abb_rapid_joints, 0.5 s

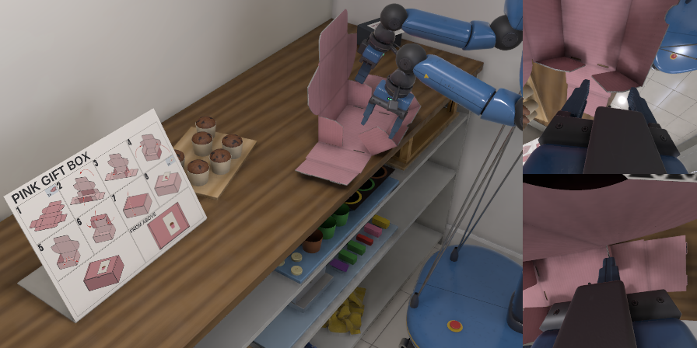R joints -21 7 96 -7 -84 22, 524 -75 102, 35 -1 -94, -3 -100 0, 0. L joints -9 -14 120 -1 -91 -83, 395 172 106, 27 -2 -96, -96 3 -27, 71. Torso joints 806. Base. Camera 38 1744 1105, 33 -74 -59, -91 -41 0
T_ROB_R: MoveAbsJ [-20.9,6.8,96.2,-7.4,-84.4,22.2], vmax, fine, tool0;
T_ROB_R: g_MoveTo 0.0;
T_ROB_L: MoveAbsJ [-8.9,-14.2,120.0,-1.4,-90.6,-83.3], vmax, fine, tool0;
T_ROB_L: g_MoveTo 71.4;
Set_torso [806.3];
Set_base [0.0,0.0,0.0];

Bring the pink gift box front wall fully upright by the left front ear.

T_ROB_R: MoveAbsJ [-20.6,7.3,93.3,-7.4,-82.0,22.1], vmax, fine, tool0;
T_ROB_R: g_MoveTo 0.3;
T_ROB_L: MoveAbsJ [-7.6,-4.1,111.3,-1.2,-92.2,-84.6], vmax, fine, tool0;
Set_torso [805.4];
